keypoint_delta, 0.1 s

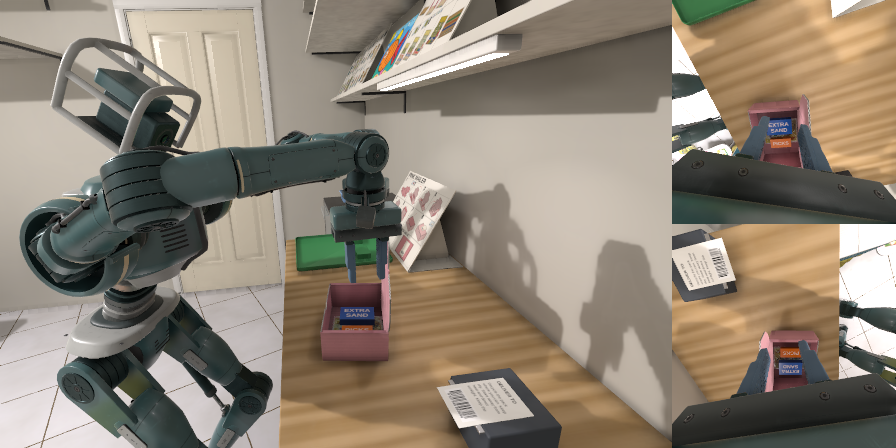R 41 263 539, 1 100 4, -99 1 -16, 41. L 66 270 840, -1 100 0, 93 1 -37, 41. Base. Camera 500, -1 30 95, 100 5 0

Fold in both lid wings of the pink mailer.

R527498516501500482499500504 L529492506506500514499500486
